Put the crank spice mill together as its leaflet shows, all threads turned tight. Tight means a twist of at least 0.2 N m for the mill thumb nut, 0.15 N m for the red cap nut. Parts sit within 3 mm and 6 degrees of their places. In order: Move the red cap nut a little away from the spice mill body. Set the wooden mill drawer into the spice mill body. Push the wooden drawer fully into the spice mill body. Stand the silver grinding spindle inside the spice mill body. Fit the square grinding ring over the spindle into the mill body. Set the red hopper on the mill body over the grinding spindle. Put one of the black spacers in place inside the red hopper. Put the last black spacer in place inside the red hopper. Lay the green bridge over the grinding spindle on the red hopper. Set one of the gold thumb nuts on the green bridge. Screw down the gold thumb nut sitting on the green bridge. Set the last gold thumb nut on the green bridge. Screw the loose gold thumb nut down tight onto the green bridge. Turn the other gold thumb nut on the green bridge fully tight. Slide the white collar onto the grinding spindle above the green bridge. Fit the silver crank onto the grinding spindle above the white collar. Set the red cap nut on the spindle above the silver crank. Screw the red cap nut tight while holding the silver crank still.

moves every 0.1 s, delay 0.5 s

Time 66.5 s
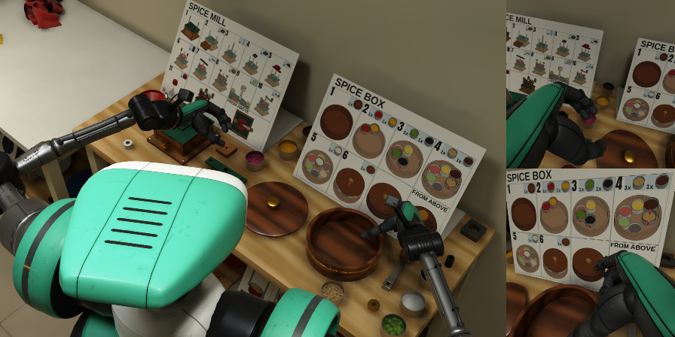C546 R575775469448573544565500576071t515488623i515605624m506544575r490540566l479539560e589739344 L486750514566573485479500402039t515480625i524427626m506427625r490460566l478461559e376725454

Re505515501 Le501518505
R500500500e505515501 Le502519506
Re505514501 Le502518506
Re504512501 Le502514505
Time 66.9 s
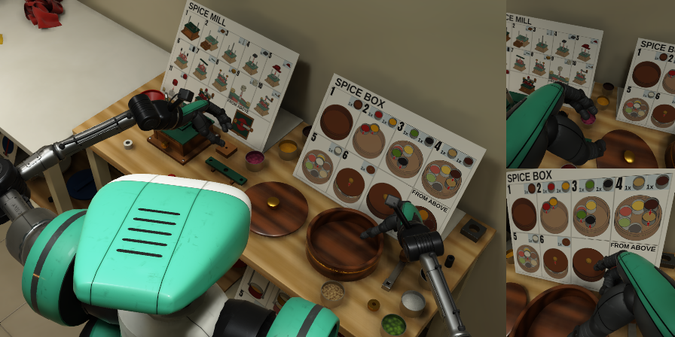C546 R575774469449573545565500576071t515488623i515605624m506544575r490540566l479539560e591744344 L486749514566573485479500402039t515480625i524427626m506427625r490460566l478461559e376732455

Re502508501 L500500500e501510503
R500500500e501505501 Le501507502
Re501504501
hold
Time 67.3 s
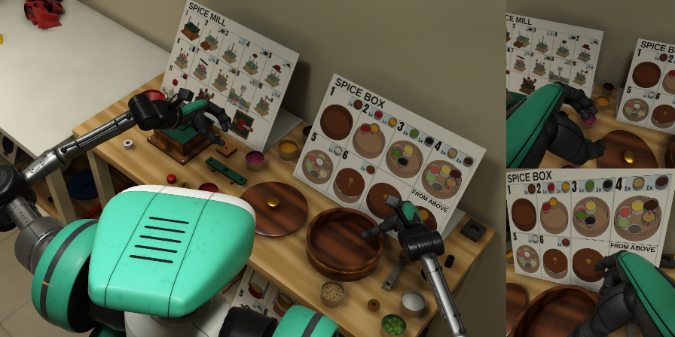C546 R575775469448573544565500576071t515488623i515605624m506544575r490540566l479539560e593749344 L486750514566573485479500402039t515480625i524427626m506427625r490460566l478461559e376737457

R500501500
hold
hold
hold
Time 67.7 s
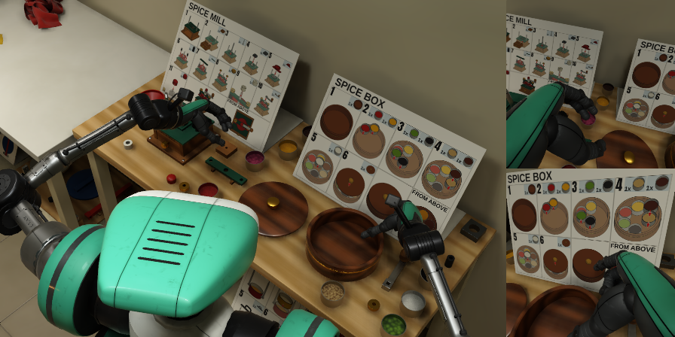C546 R575774469448573544565500576071t515488623i515605624m506544575r490540566l479539560e594753345 L486749514566573485479500402039t515480625i524427626m506427625r490460566l478461559e377742459

hold
hold
hold
hold
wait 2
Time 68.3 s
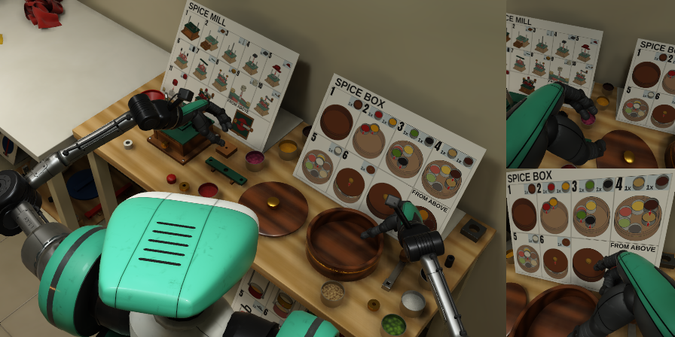C546 R575775469448573544565500576071t515488623i515605624m506544575r490540566l479539560e594753345 L486750514566573485478500402039t515480625i524427626m506427625r490460566l478461559e377742459

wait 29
R512498494500501500500t500505502i500495502
R526496488501502501500
R541494480501504501500
R548494476501504501500
R552493475501505501500
R553494476501505501500
R554496478501504501500
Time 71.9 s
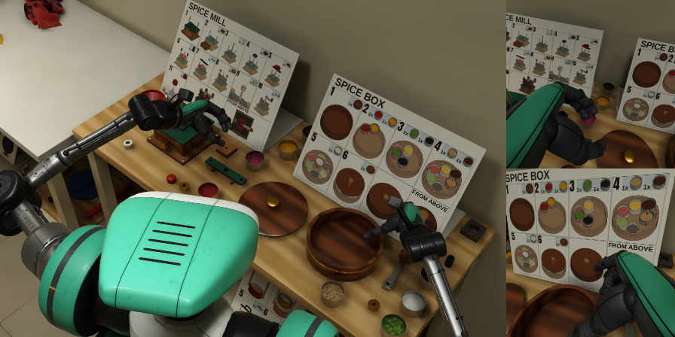C546 R578774468449573545566500575068t515490624i515603625m506544575r490540566l479539560e594752344 L486750514566573485478500402039t515480625i524427626m506427625r490460566l478461559e377743459

R555500482500504501500
R554508493500504501500
R551517506
R544527519501502500500
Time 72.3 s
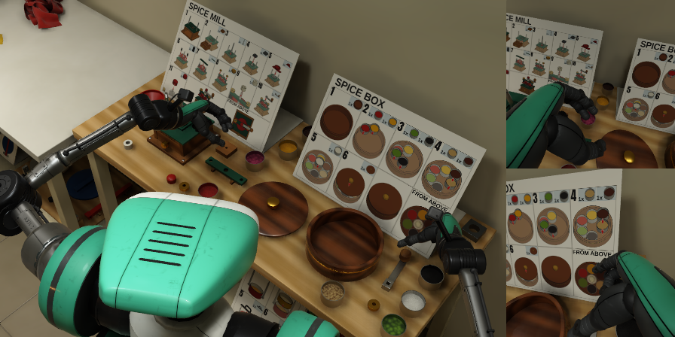C546 R600772458451571550571500571064t515493625i515600625m506544575r490540566l479539560e594739332 L486750514566573485478500402039t515480625i524427626m506427625r490460566l478461559e377743459

R538533529
R532537534e498537552
R529536535
R524531531
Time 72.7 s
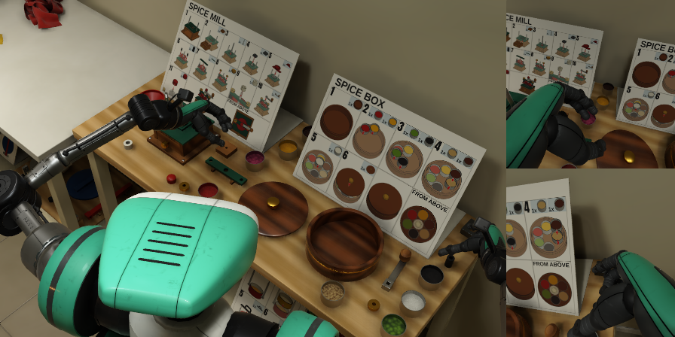C546 R621774454452571552574500567064t515493625i515600625m506544575r490540566l479539560e594742334 L486750514566573485478500402039t515480625i524427626m506427625r490460566l478461559e377743459

R518525525
R509514515
R503505507
hold
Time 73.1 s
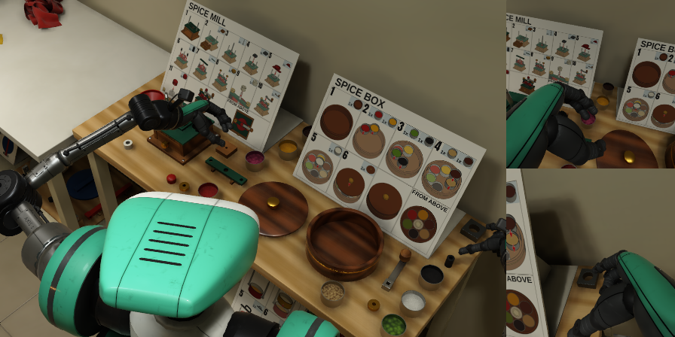C546 R634786465452570553574500567064t515493625i515600625m506544575r490540566l479539560e594755349 L486750514566574485479500402039t515480625i524427626m506427625r490460566l478461559e377743459

R499499500499500500500
hold
hold
hold
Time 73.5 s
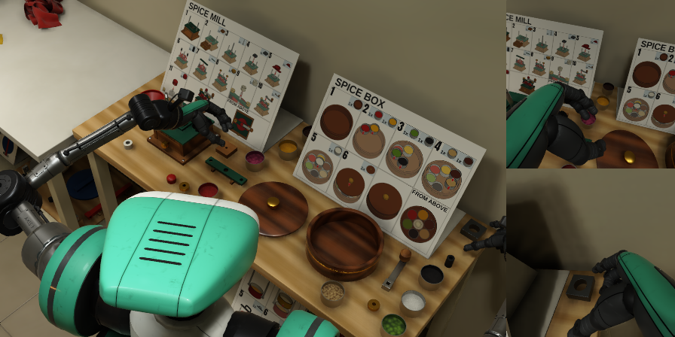C546 R641794473453570553575500567064t515493625i515600625m506544575r490540566l479539560e592761366 L486750514566574485478500402039t515480625i524427626m506427625r490460566l478461559e377743459

R501502504
R500505508500499500500
R498509511
R496511511500499500500
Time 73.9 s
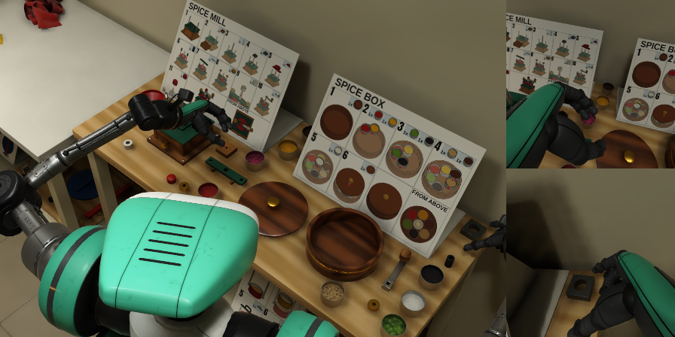C546 R641794473453571553575500567064t515493625i515600625m506544575r490540566l479539560e592761366 L486750514566573485478500402039t515480625i524427626m506427625r490460566l478461559e377743459

R494511510
R493509508
R494508506
R496507504
R497504503
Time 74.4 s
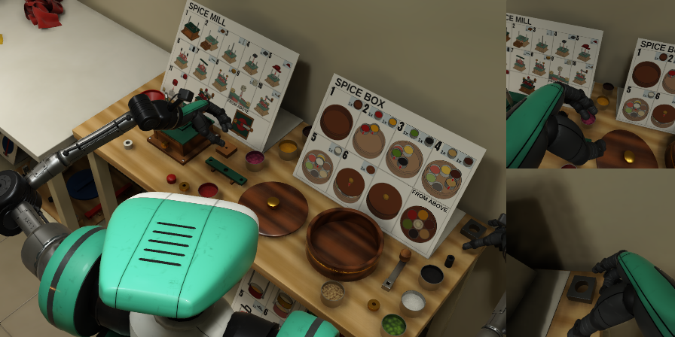C546 R641796475452571552574500567064t515493625i515600625m506544575r490540566l479539560e591761370 L486750514566574485478500402039t515480625i524427626m506427625r490460566l478461559e377743459

hold
hold
Rt500501500i500499500
Rt500506500i500493500
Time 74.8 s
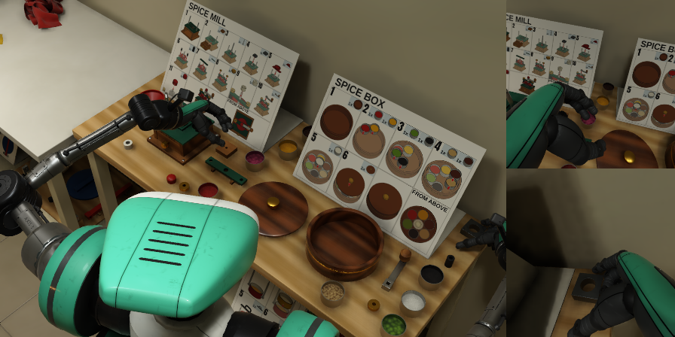C546 R638800479452571552574500568064t515493625i515600625m506544575r490540566l479539560e589763374 L486750514566574485478500402039t515480625i524427626m506427625r490460566l478461559e377743459

Rt500510500i500489500
Ri500501500
hold
hold
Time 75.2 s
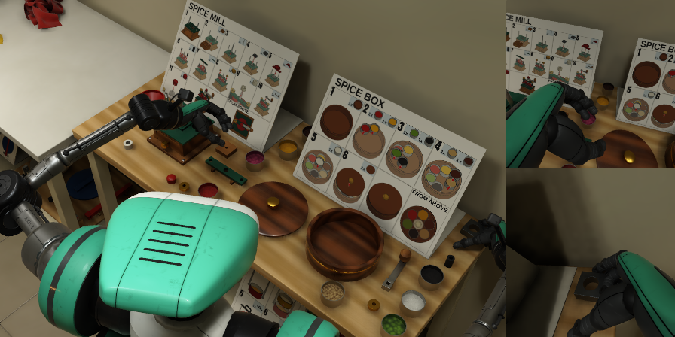C546 R638801480452571552574500568064t515493625i515600625m506544575r490540566l479539560e589763374 L486750514566573485478500402039t515480625i524427626m506427625r490460566l478461559e377743459

Rt500502498
Rt500508499
Rt500510500
Rt500511500
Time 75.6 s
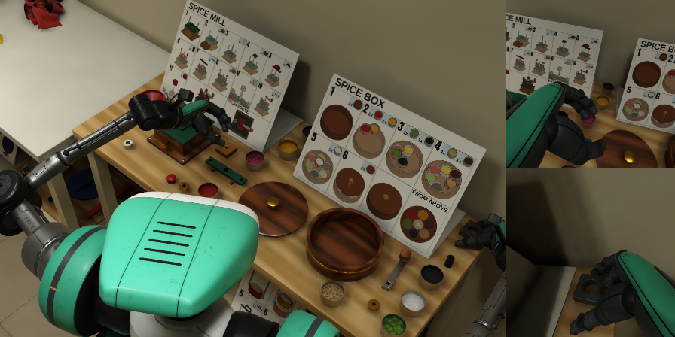C546 R638801480452571552574500568051t515504627i515596626m506544575r490540566l479539560e589763374 L486750514566573485478500402039t515480625i524427626m506427625r490460566l478461559e377743459

Rt500510500
Rt500509500
Rt500503499i500491501m500500499r500500499l500500499
Rt500497500i500498500r500501500l501500500
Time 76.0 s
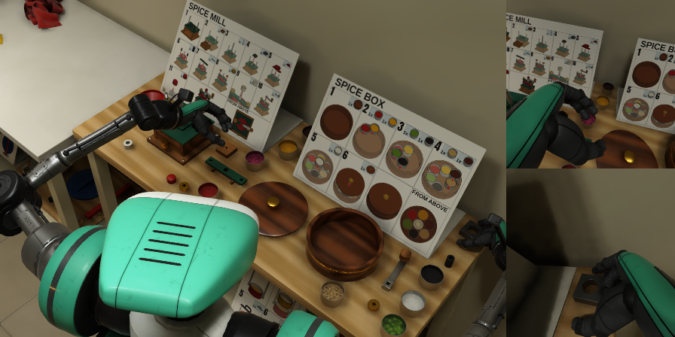C546 R638801480452571552574500568047t515509624i515599626m506544575r490540566l479539560e589763374 L486750514566573485478500402039t515480625i524427626m506427625r490460566l478461559e377743459

Rt500501500i500495499r500500501
Rt500500501i500493499r500500501l500500501
Rt500501500i500490500m500500501
Rt500501500i500501500
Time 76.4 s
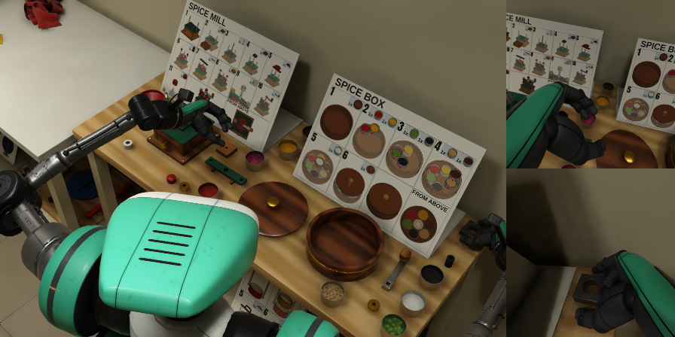C546 R638801480452571552574500568034t515521624i515597626m506544574r490540566l479539559e589763374 L486750514566573485478500402039t515480625i524427626m506427625r490460566l478461559e377743459

Rt500506499i500493501m500499500r500500499l500500499
Rt502519495i502479498m500500497r500500497l501500497
Rt503530490i503465495m500500497
Rt503529489i503468493m500500497r500500497l501501497
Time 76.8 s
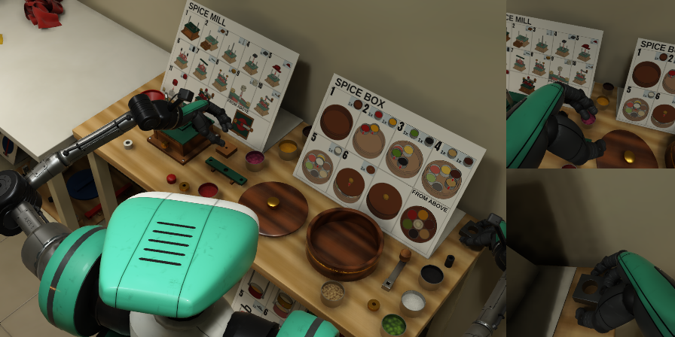C546 R638801480452571552574500568031t515520625i515590625m506544574r490540567l479539560e589763374 L486750514566573485478500402039t515480625i524427626m506427625r490460566l478461559e377743459

Rt503532487i503466491m500500497r500500497l501500497
R500494499t503532488m500500497r500500497l500500498
R501488499i503465491m500500497r500500497l500500498
R501483500m500500497r500500497l500500498
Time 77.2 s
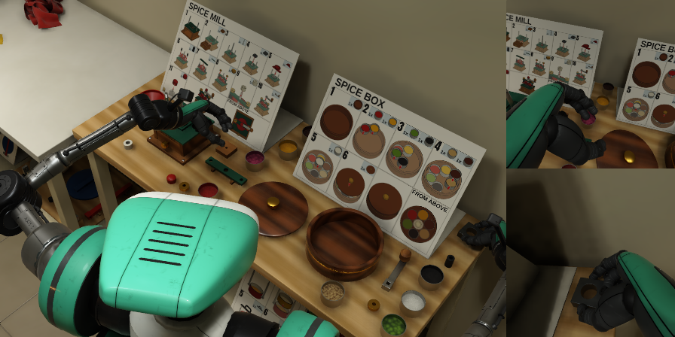C546 R638801480452571552574500568021t515526623i515582626m506543573r490540565l479539558e589763374 L486750514566573485478500402039t515480625i524427626m506427625r490460566l478461559e377743459

R500484500
R499489500t504533487i505466492m500500497r500501497l500501498
hold
Rm500500497
hold
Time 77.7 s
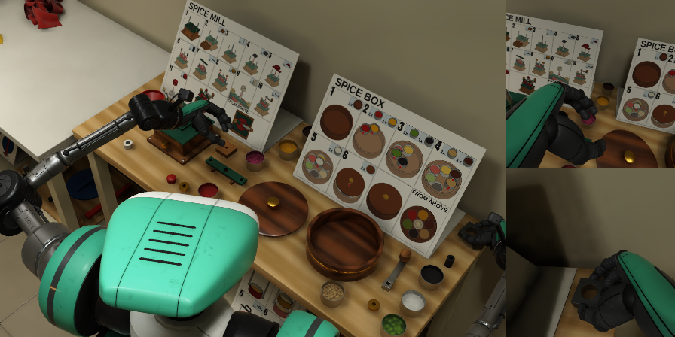C546 R638799480452571552574500567020t515527624i514581625m506544568r490540560l479539554e590762373 L486750514566574485478500402039t515480625i524427626m506427625r490460566l478461559e377743459

Rm500501499r499501499l500501499
R496494495
R490486488
R483477478m500501499r500502499
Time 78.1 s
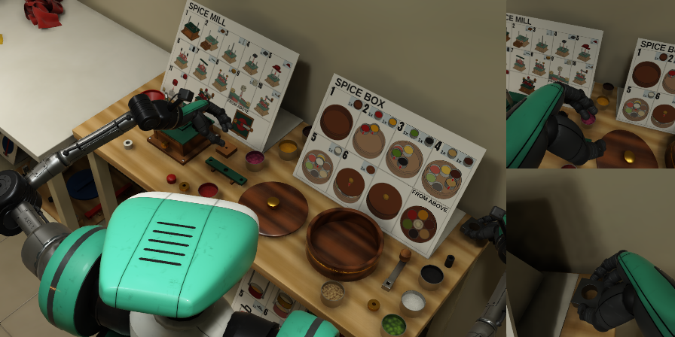C546 R638795480452571552574500568020t515527624i513581625m506544564r490541557l479540552e590761373 L486750514566573485478500402039t515480625i524427626m506427625r490460566l478461559e377743459

R476469470e511486448
R471465466e510477444
R468463466501499500500
R464465470
R459468476500498501500
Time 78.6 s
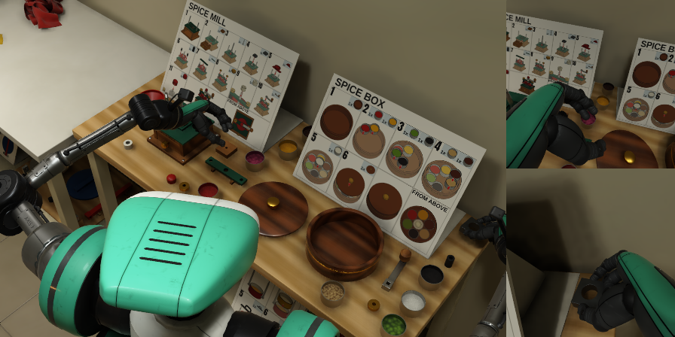C546 R636792477452571552574500567021t515527624i513581625m506545563r490542556l478541551e592761364 L486750514566573485478500402039t515480625i524427626m506427625r490460566l478461559e377743459

R453474485500497501500 L500500500
R448481495500496501500t503533487
R445488505501495501500
R444493512501495501500
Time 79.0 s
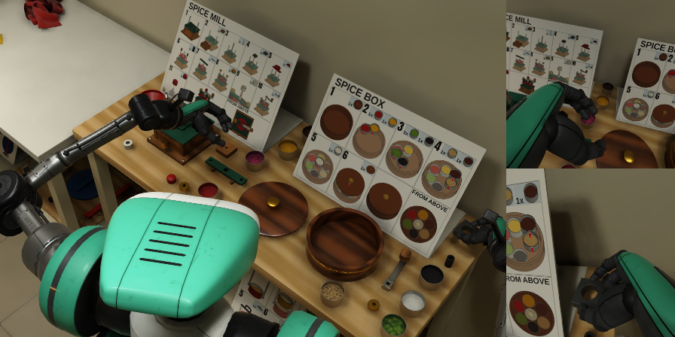C546 R624779464453571553574499567021t515527624i513581625m506545562r490543556l478541551e595750342 L486750514566573485478500402039t515480625i524427626m506427625r490460566l478461559e377743459

R444496515501495501500
R445497516501495501500
R450497514501495500500
R458497512501496500500
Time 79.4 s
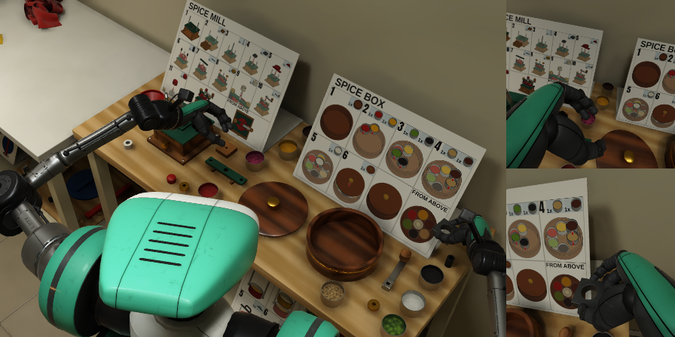C546 R605770459451570551572500570021t515527624i513581625m506545562r490543556l478541551e594741334 L486750514566573485478500402039t515480625i524427626m506427625r490460566l478461559e377743459

R471498508501497500500
R486499504
hold
hold
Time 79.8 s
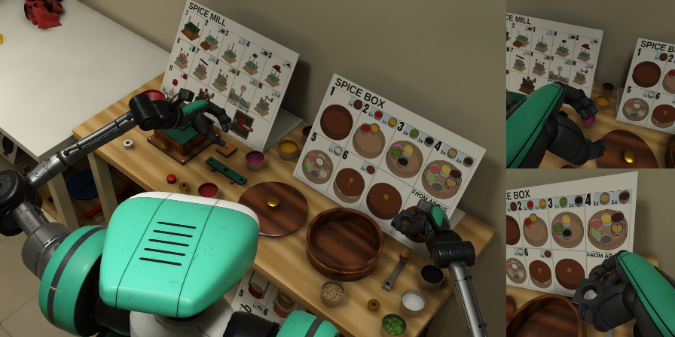C546 R583769465447569549567499574021t514527624i513581625m506545562r490543556l478541551e595747339 L486750514566574485478500402039t515480625i524427626m506427625r490460566l478461559e377743459

R500499499
Rt502533487
hold
R500500500e500496500
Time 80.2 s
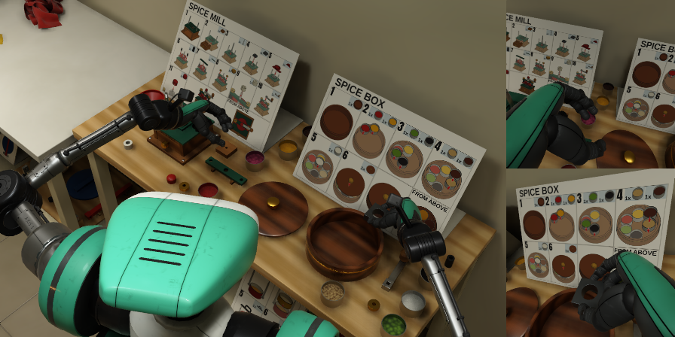C546 R573769468445569547564499577021t514527624i513581625m506545562r490543556l478541551e595750343 L486750514566573485478500402039t515480625i524427626m506427625r490460566l478461559e377743459

Re499495500 L500501500
Re499492499 Le498492497
Re498492499 Le498490496
R500500499e498490499 Le498489496
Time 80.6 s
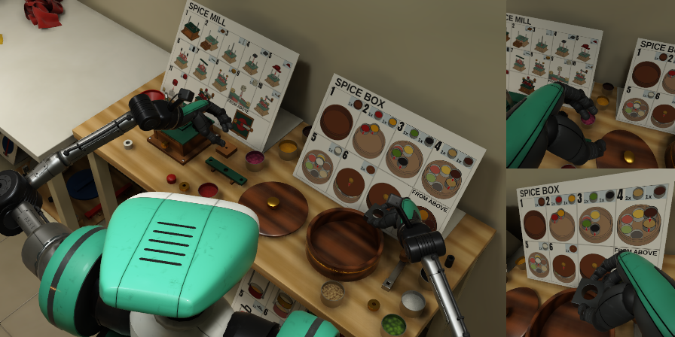C546 R573769468445569547564499577021t513527624i513581625m506545562r490543556l478541551e595750342 L486750514566573485478500402039t515480625i524427626m506427625r490460566l478461559e377743459

Re497489499 Le498487495
Re496489499 Le498486495
R500500500e496487499 Le498483495
Re496486499 Le498483495
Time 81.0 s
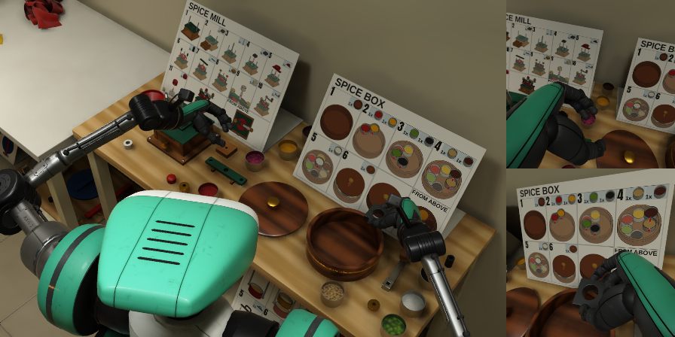C546 R573769468445569547564499577021t512527624i513581625m506545562r490543556l478541551e594748342 L486750514566574485478500402039t515480625i524427626m506427625r490460566l478461559e377740458

Rt506533487i506466491e496486499 Le498483495
Re496486500 L499501500e499483495
Re495487500 Le499484495
Re495486500 Le500483496
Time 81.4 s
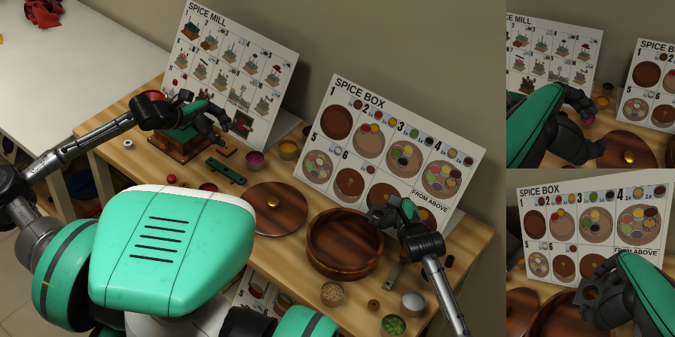C546 R573769468445569547564499577021t512527624i513581625m506545562r490543556l478541551e593743341 L486750514566573485478500402039t515480625i524427626m506427625r490460566l478461559e376734456

Re495485500 Le500482496
Re495485501 Le500482497
Rt507533487e495485501 Le501483497
Re495485501 L500500499e501483497
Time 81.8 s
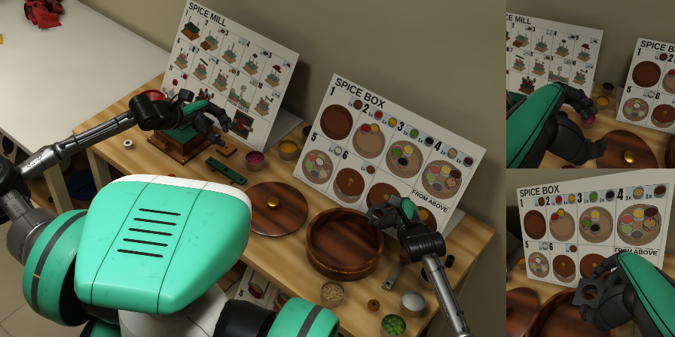C546 R573769468445569547564499577021t512527623i517581626m506545562r490543556l478541551e592739341 L486750514566573485478500402039t515480625i524427626m506427625r490460566l478461559e376729455

Rt508533487e495485501 Le501482497
Re495486501 Le501483498
R499499499e496488501 Le501486498
Re497490501 Le501489499
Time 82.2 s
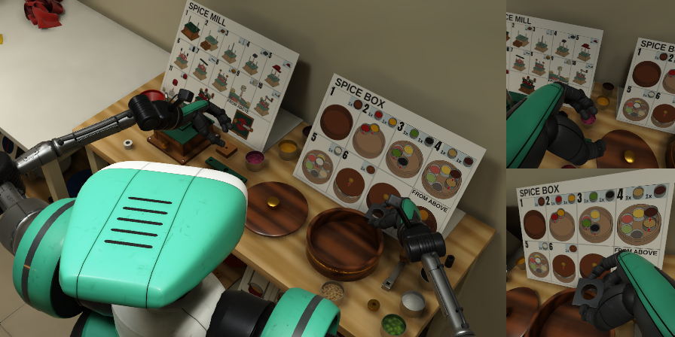C546 R573769468445569547564499577021t512527623i518581626m506545562r490543556l478541551e589732341 L486750514566573485478500402039t515480625i524427626m506427625r490460566l478461559e376721453

Re498492501 Le501491499
Rt507533486i501467491e498493501 Le501493499
R500498500 L500498500
hold
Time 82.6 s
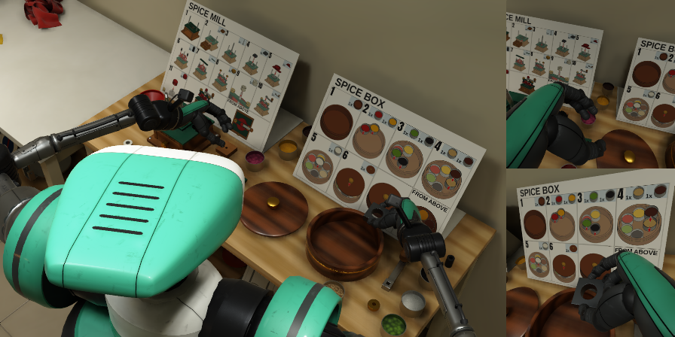C546 R573769468445569547564499577021t514527624i518581626m506545562r490543556l478541551e587726342 L486750514566573485478500402039t515480625i524427626m506427625r490460566l478461559e376714452

hold
hold
hold
hold
